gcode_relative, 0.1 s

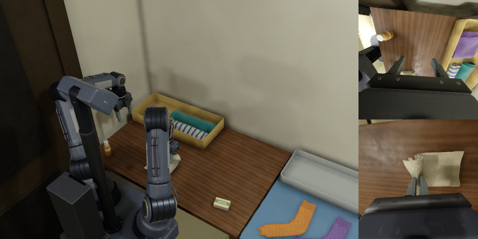R 393 2 83, 0 -12 -99, -3 99 -12, 9. L 456 331 185, 0 -6 -100, 100 0 0, 72. Base. Camera -607 -828 1376, 62 47 -63, 57 -82 -5

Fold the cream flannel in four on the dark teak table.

T1 G91 G1 X0.5 Y6.3 Z-0.3 A-1.0 B0.0 C-0.1 S6.3
